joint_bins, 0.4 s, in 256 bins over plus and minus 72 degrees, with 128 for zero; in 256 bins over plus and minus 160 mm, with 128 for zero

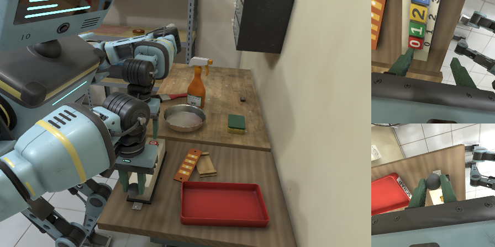R joints 134 49 -90 114 101 -95 -29, 464 -216 110, 0 0 -100, -100 -8 0, 28. L joints 136 17 -92 112 104 -87 9, 396 12 100, 0 0 -100, -100 -9 0, 75. Torso joints 345. Base. Camera 655 -587 563, -16 82 -55, 97 22 4

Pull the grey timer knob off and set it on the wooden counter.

116 131 120 131 114 140 127 42 128 128 128 128 128 128 128 174 130 128 128 128
